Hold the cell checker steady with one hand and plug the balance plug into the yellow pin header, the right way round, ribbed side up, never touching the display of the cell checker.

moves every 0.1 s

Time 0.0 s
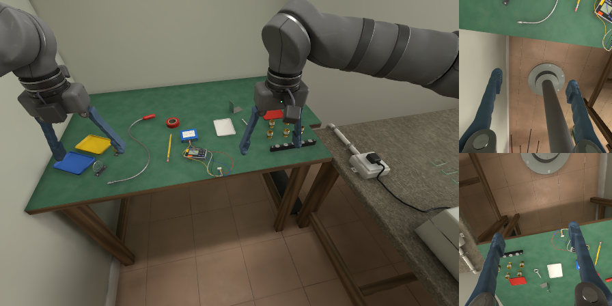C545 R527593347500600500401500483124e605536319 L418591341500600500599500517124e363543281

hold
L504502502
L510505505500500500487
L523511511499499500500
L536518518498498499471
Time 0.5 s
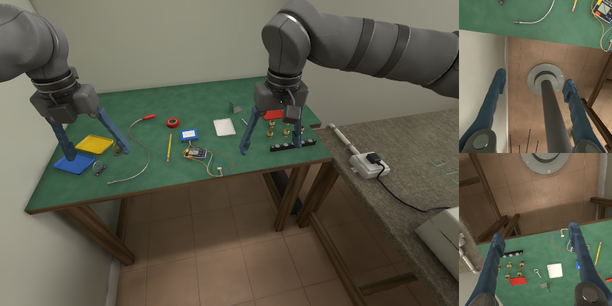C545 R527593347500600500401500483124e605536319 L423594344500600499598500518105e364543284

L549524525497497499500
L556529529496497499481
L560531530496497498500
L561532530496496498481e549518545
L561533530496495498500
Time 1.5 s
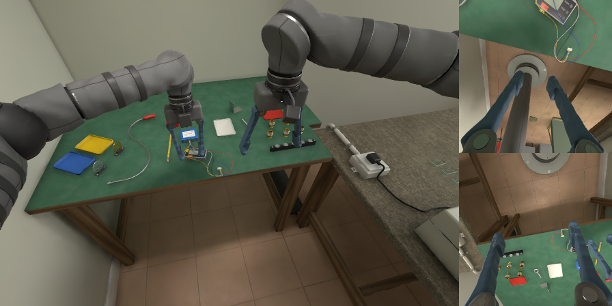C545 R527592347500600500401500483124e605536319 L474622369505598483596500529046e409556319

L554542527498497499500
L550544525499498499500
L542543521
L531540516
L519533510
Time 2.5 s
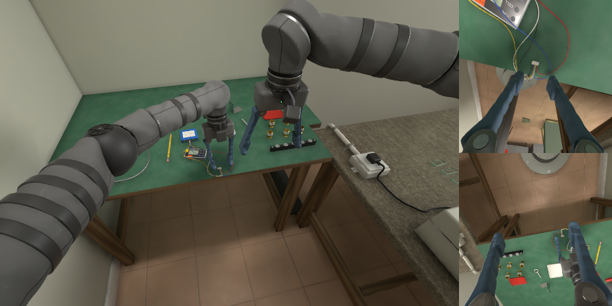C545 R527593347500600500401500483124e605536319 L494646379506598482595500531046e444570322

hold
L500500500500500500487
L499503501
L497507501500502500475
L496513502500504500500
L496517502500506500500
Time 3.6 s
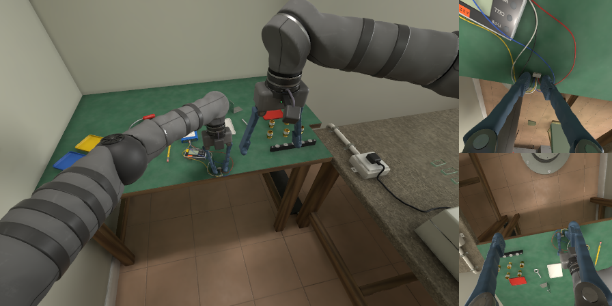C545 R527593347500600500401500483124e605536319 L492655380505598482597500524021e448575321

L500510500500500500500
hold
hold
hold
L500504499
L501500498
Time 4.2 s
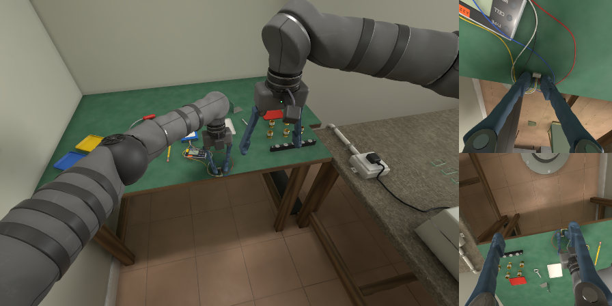C545 R527592347500600500401500483124e605536319 L492655380504598482597500524021e448575321

L501499498
hold
L500503499
L500506500
hold
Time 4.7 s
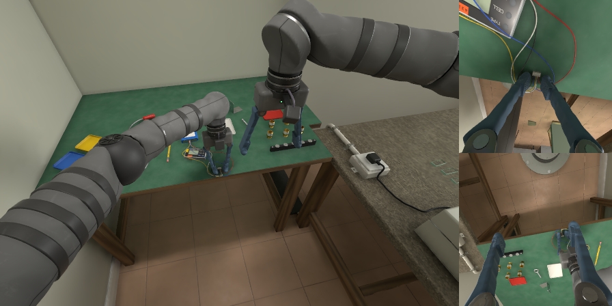C545 R527592347500600500401500483124e605536319 L493655379505598482597500524021e447575321

L500506500500500500490
L499506500500500500490
L499506500500500500490
hold
hold
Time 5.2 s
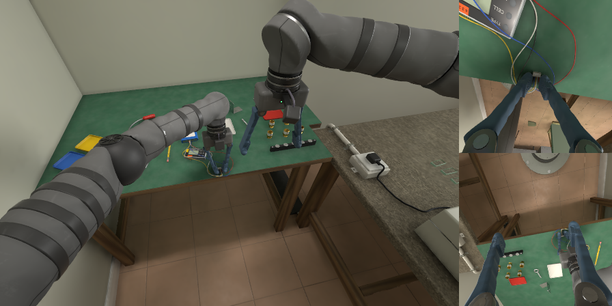C545 R527592347500600500401500483124e605536319 L493655379505598482597500524013e447575321

L500506500499500500496
hold
hold
hold
hold
L500499500500500500504
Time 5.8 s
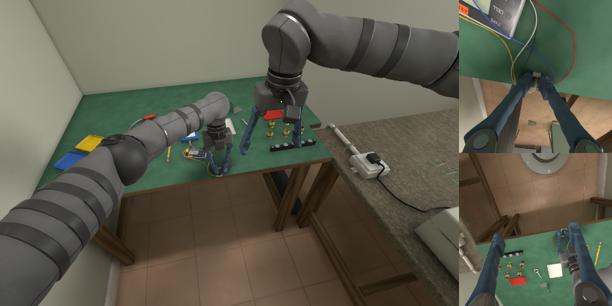C545 R527592347500600500401500483124e605536319 L493655380505598482597500524013e448575321

R499501502 L499492500500501500490
R496504506500503502500 L496482502501506500500
R492508512500507504493 L491474505501512499497
R485516524500516509500 L481473510502522499500
R479522532499524512486 L472478512502530500500
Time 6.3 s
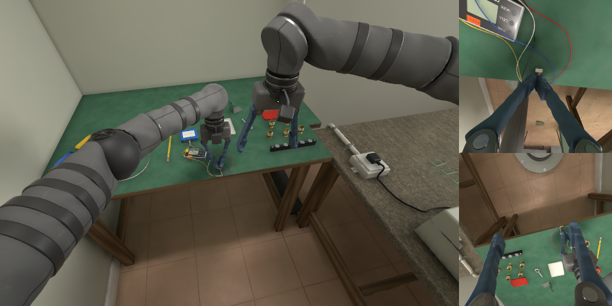C545 R524595350495600500400496491124e604539320 L490648381503598483599499512000e444572322

R482518527499521511500 L477486509502524500500
hold
L496499501500504500500
L500500500
hold
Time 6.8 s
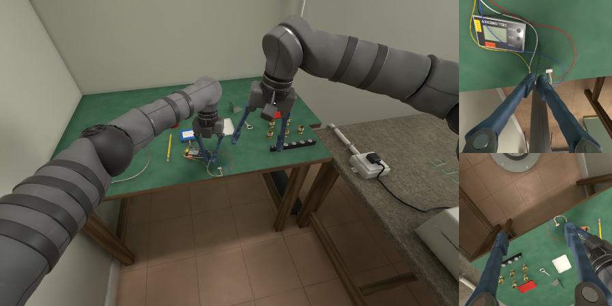C545 R520600357486599501401486510110e604546321 L484644383499599484599499490003e442570322

R500501500
R500500500 L501500500500499500518
L503500499500497500500
L508500497499493500500
L515500493499487500500
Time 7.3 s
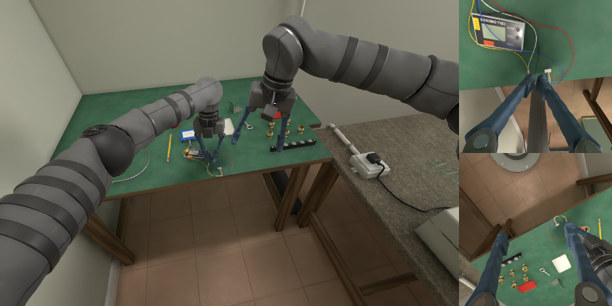C545 R520600357486599501401486510110e604546321 L485644383500599484600499493004e442570322

L519502492498481501500
L520506491498477501500
L517512493498478500500
L510518495499485500500
L504522498
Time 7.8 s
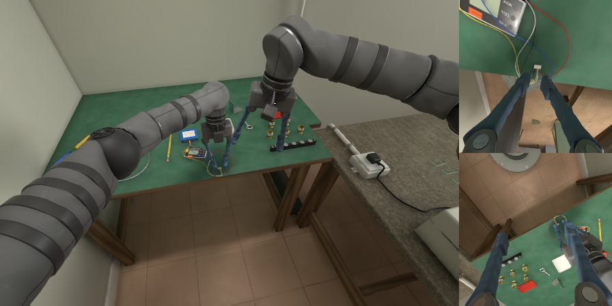C545 R520600357486599501401486510110e604546321 L492648380504598482598500522021e445572322

L501521500
L500519500500499500500
L500516500
L500512500
L500508500
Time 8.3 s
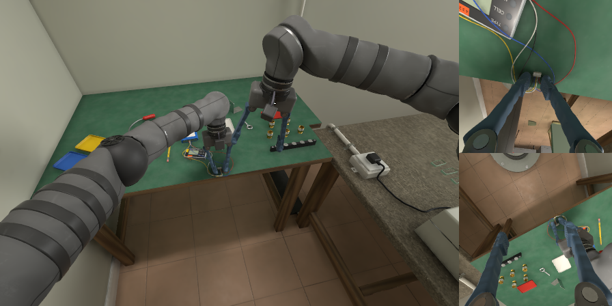C545 R520599357486599501401486509110e604546322 L493655380504598482597500524021e448576321

L500509500
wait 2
L500504501
L500500502
L501499502
hold
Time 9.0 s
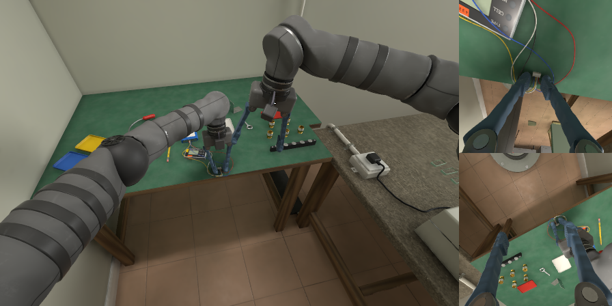C545 R520600357486599501401486510110e604546321 L493655380504598482597500524021e449576321

L500504500
L499508500
L499509500
L499509500499500500490
hold
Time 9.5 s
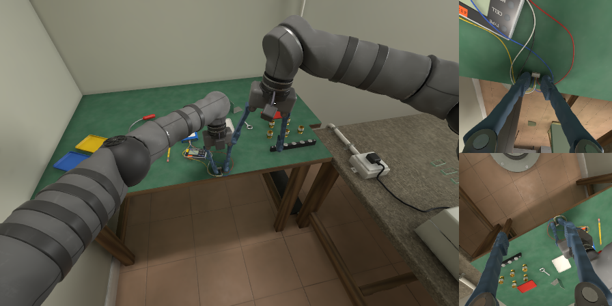C545 R520599357486599501401486509110e604546322 L493655380505598482597500524021e450576321

hold
L499508500500500500500
hold
L499508499500500500496
hold
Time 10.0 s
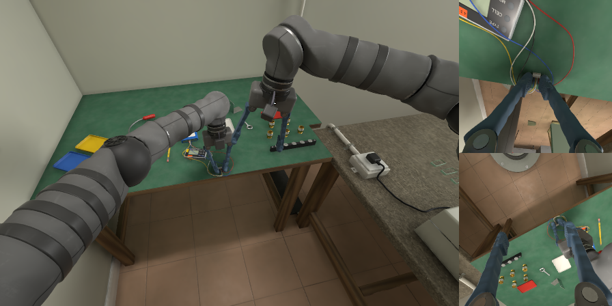C545 R520599357486599501401486509110e604546322 L493655380505598482597500524014e450576321

L499508499500500500496
L499508499499500500490
hold
hold
hold
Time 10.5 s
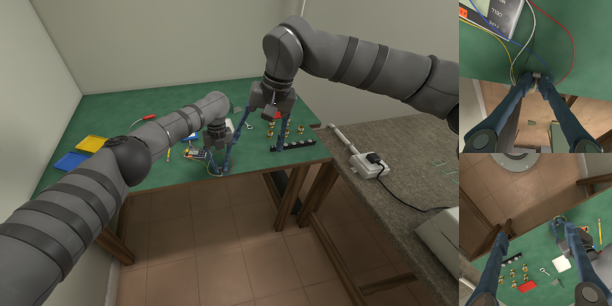C545 R520599357486599501401486509110e604546322 L493655380505598482597500524013e450576321

R500500501500500500468 L499504499
L499500499
L499496499
L498491500500501500500
L496482502501506500500
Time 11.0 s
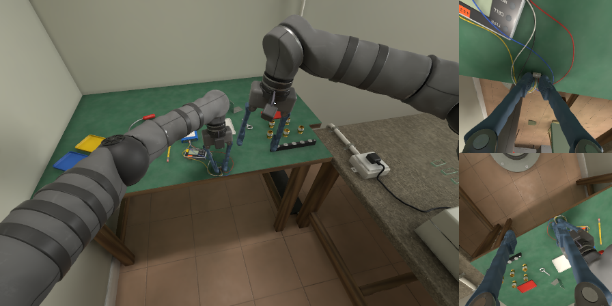C545 R520599357486599501401486509078e604546321 L492654380505598481597500524013e449575321

R499501501 L491475504502513500500
R496504505499503501500 L481474507502523499500
R492508511499507504500 L471477510502531500500
R486515522497516509500 L463485510501536500500e486490503
R480521531496524513500 L462490508500539501500
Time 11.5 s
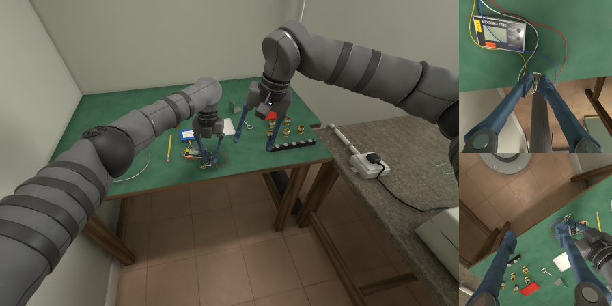C545 R517603362480598501404480521078e603549322 L482644384498599484599499484013e442571322

R476525536493531517500 L463494506499540502500
R475526536492534519500 L464497505499540502500
R476525534489535521500 L465498505499540502500
R477524531487535521500 L465500505499540501500
R477524530485534521500 L465502506499540501500
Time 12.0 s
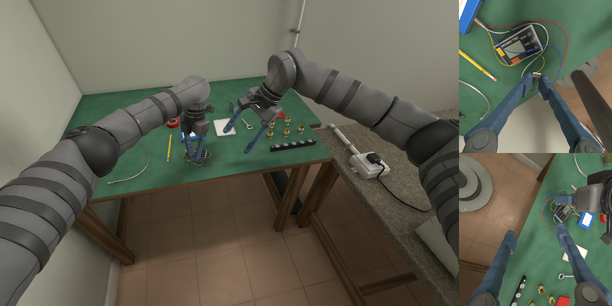C545 R506614377454589502436465568078e600567322 L466643386487598487571500430013e434571322

R478524529483533521500 L466504507499540501500
R478525529481532522500 L465506509499540501500
R477526529480531522500 L465509512499540501500
R475529529478530522500 L467512516500539500500
R473532529477527522500 L470516520500537500500
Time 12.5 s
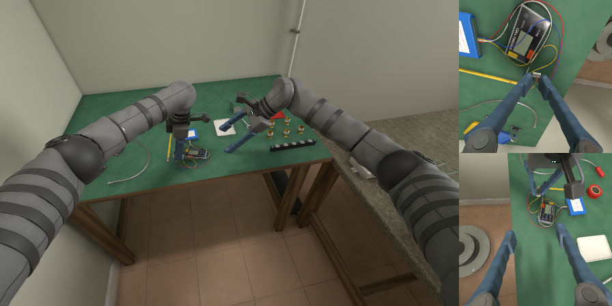C545 R496625390430571505485479596078e593585320 L451647391481598496519499402013e425575320

R471537528477524520500e460540494 L478517523501530500500
R470541527480519517500 L486517523501523500500
R472541521487512511500 L495513519501514500500
R477536515 L500509514
R484527508 L502504508
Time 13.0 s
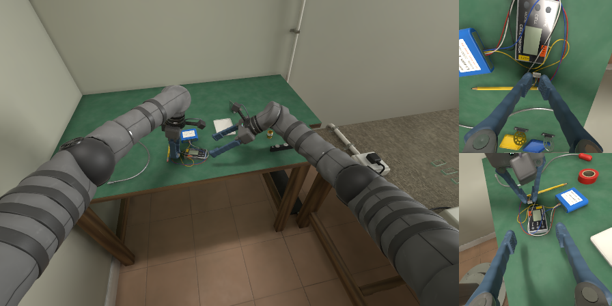C545 R485642399418557506507501600078e574597320 L447653399481598501492499400013e431576320

R489517504
R494509502501501500500
hold
hold
R500500500
hold
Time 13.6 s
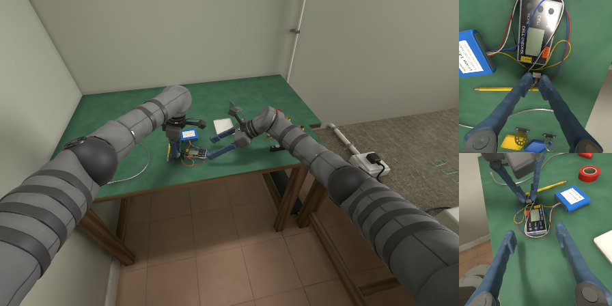C545 R483645400418557507508500600078e570598320 L447653400481598501492500400013e432576321

hold
L499495499500498500500
L498489498500496500500
L495478496500490500500
L493470493500485500500
R499501500 L491464492500481500500e483481502
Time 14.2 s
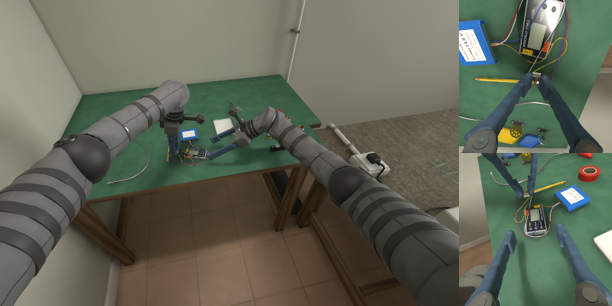C545 R483645400418557507508500600078e570598320 L445646398481598500502500400013e428574321

R497502501500500500497 L489464492499481500500
R493505501 L489471494499483500500
R490506501 L491481495499486500500
R487508500 L495495498499493500500
R488508501 L498506501499500500500
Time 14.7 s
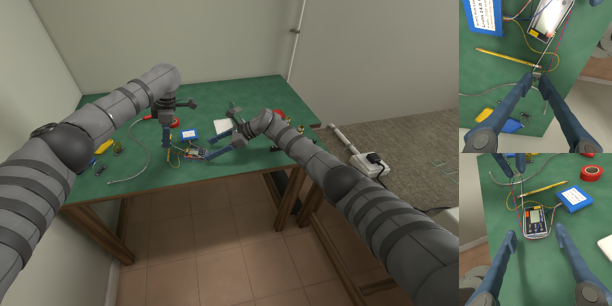C545 R480647400418557507508500600075e567598320 L441635396482598495525500403013e423568321

R488508501 L501517504500506500500
R489507501 L503523505500509500500
R492506501 L503523506501510500500
R495504501 L503518505501509500500
R498502501 L502511503501506500500
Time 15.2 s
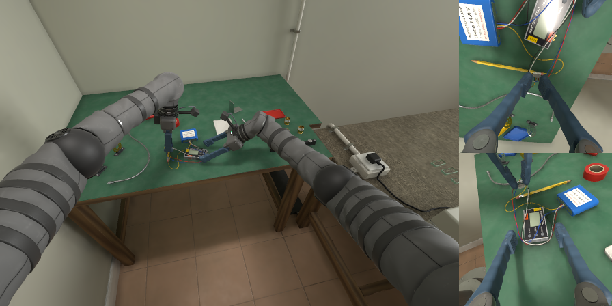C545 R475650400418557507508500600075e561597321 L442644398481598497514499401013e428572321

hold
hold
L500500500
hold
R499501500500500500494 L501500500500501500500
R497503500 L501502501500504500500
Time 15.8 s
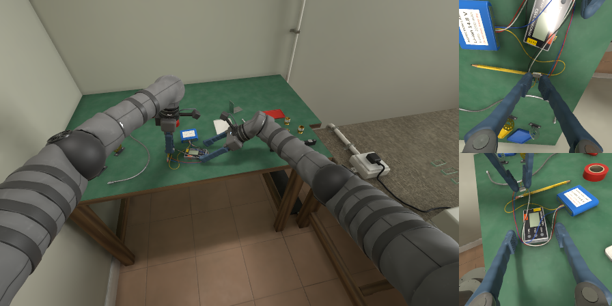C545 R475650401418557507508500600075e561597321 L443645398481598498511500401013e428572321

R493505500500500500493 L502504502500508500500
R492505500 L502507504500513500500
R492504500500500500488 L503508504500518500500
R496503501 L503509505500521500500
R498501500500500500481 L503508505501521500500
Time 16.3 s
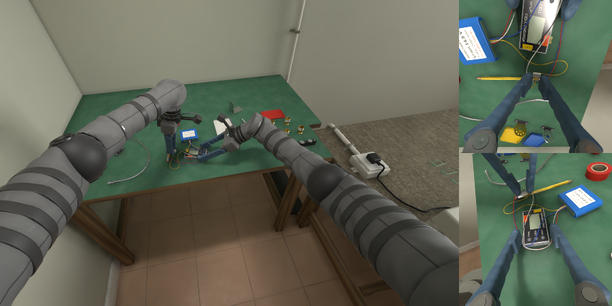C545 R472652401418557507508500600056e557597321 L444648400481598501491500400013e428574321

L502507504501516500500
R500500500 L502506503501511500500
hold
hold
hold
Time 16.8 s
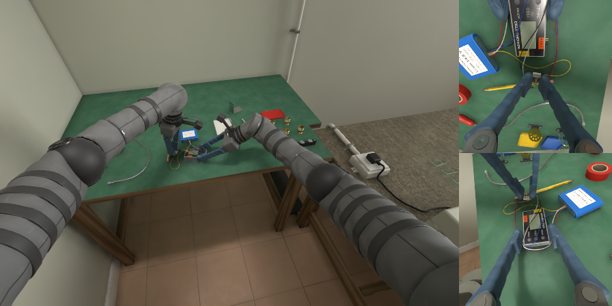C545 R472652401418557507508500600049e557597321 L444650401482598505475501403013e426576320

hold
L501502500499501500500
L503504500499502500500
R500500498 L506507500500503500500
R500500496 L508509500
R500500492 L508510499
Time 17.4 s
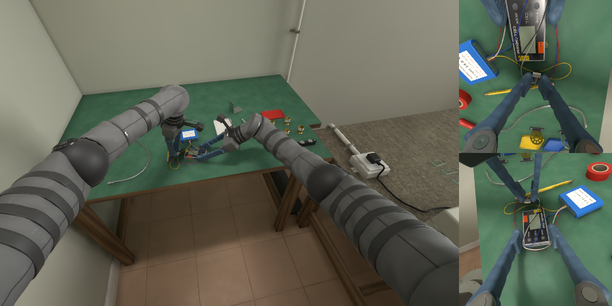C545 R472652400418557507508500600049e558597321 L446652401482598505472500404013e428577320

R499500489 L507508499500498500500
R499500488 L505506498500495500500
R499500488 L504504497500491500500
R500501491 L503502497500489500500
R500500494 L502501497500488500500
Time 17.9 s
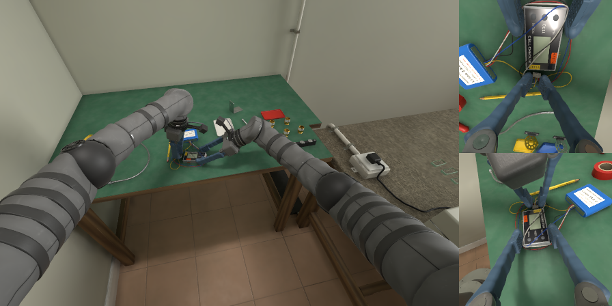C545 R472652396418557507508500600049e564602318 L448654400481598504480500402013e431578320

L501500498499489499500
L501500498499491499500
L501500499
hold
hold
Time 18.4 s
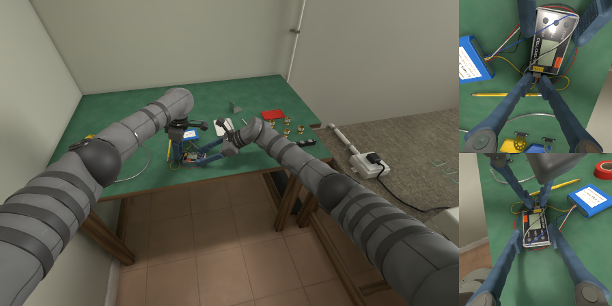C545 R472652395418557507508500600049e564602318 L449655399482598501492499400013e434577320

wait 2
L501500501
hold
L503500500
L503500500
L504501500
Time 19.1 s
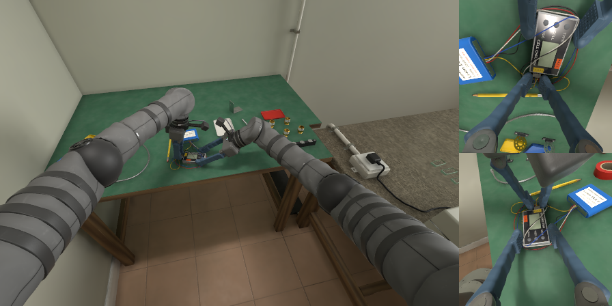C545 R472652395418557507508500600049e564602318 L449655399482598501492499400013e435577321

L504501500
L505501500
L505501499
L505501499
hold
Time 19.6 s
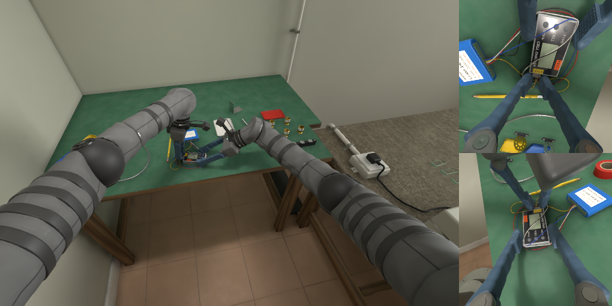C545 R472652395418557507508500600049e564602318 L450655399481598501492500400013e436577321

R498500500 L504501499500500499500
hold
hold
hold
R497500500 L504501500
R496500500 L505501499
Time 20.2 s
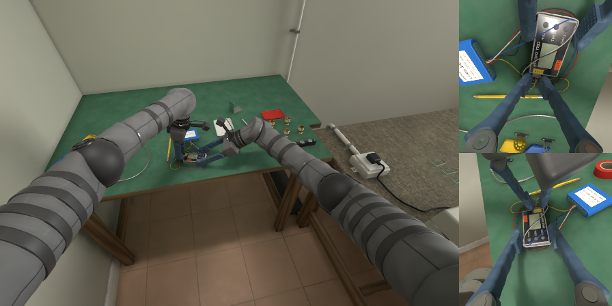C545 R472652395418557507508500600049e564602318 L450655399482598501492500400013e435577321

R495500500 L507501499
R494500500
L508502499
R493500500 L508502499
L509502499
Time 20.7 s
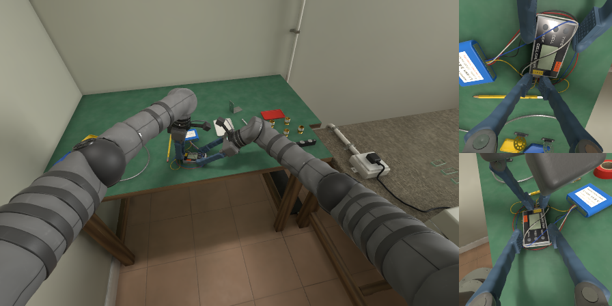C545 R472652395419558507508500600049e564602318 L451655399481598501492500400013e436577321

R492500500
hold
hold
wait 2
R495500499 L504502499
R497500499 L501501499
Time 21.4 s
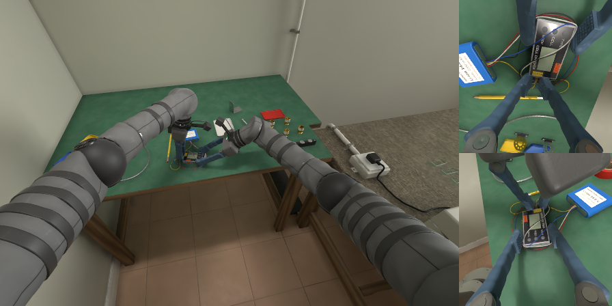C545 R472652395419558507508500600049e564602318 L451655399481598501492500400013e436577321

R499500499 L500501499500500499500
R500500499 L498500500
L497500500
R501500500
L496500500
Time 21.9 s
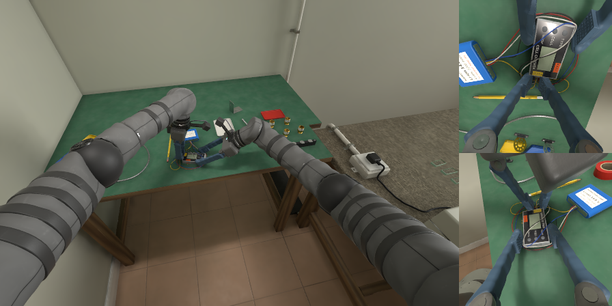C545 R471652395418557507508500600049e564602318 L451655399483598501492500400013e435577321

R502500500
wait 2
L499501500
R502500500500500500517 L500501500500500500511
hold
R501500500
hold
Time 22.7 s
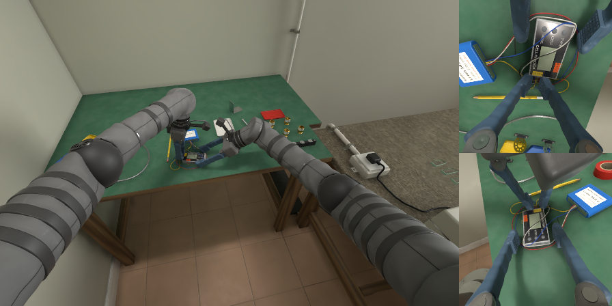C545 R472652395418557507508500600066e565602318 L451655399483598501492500400015e435578320

L500500500
hold
L500499500
R503497500 L499496500
R507493499500500499503 L498491501
R514486499 L496482501
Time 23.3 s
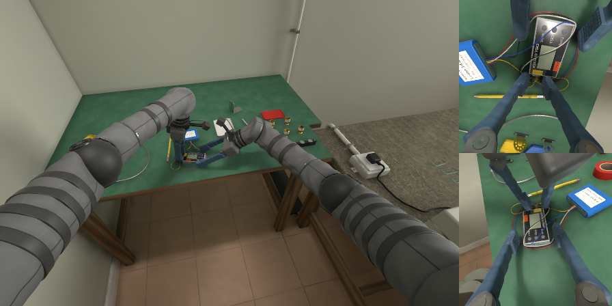C545 R473651395418557507508500600066e566602318 L451654399483598501492500400024e434577321

R520478498500500500508 L493474501500500500508e485486502
R527468498 L487464501
R531461497 L483457501500500501515
R532459497 L481456501
R528462497 L482460501
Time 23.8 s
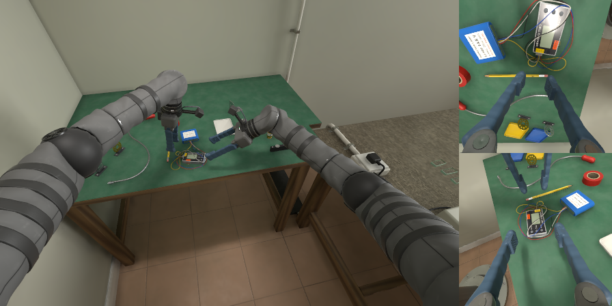C545 R484638394419558508509499600074e580599317 L445638400482598502492501400039e425570321

R521471498 L485470501
R514480499 L490481500
R507490499 L495490500
hold
hold
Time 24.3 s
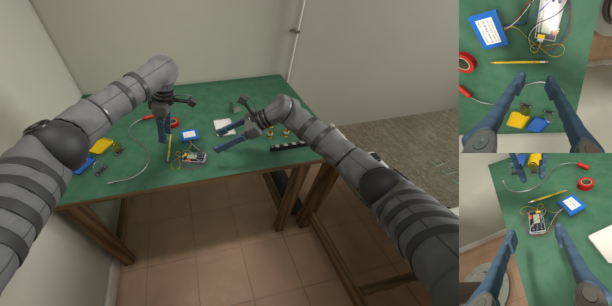C545 R490629393418557507509500600074e587596317 L441630400482598502492500400039e422566321

hold
hold
hold
hold
hold
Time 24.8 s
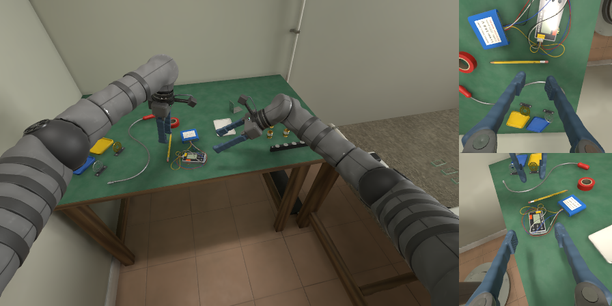C545 R490629393418557507508500600074e586596317 L441630400482598502492500400039e422566321

hold
hold
hold
hold
hold
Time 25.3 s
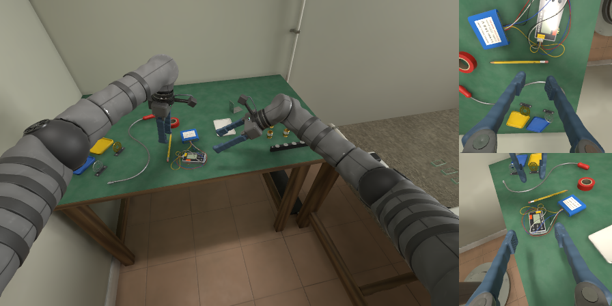C545 R490629393418557507508500600074e586596317 L441630400482598502492500400039e422566321

done
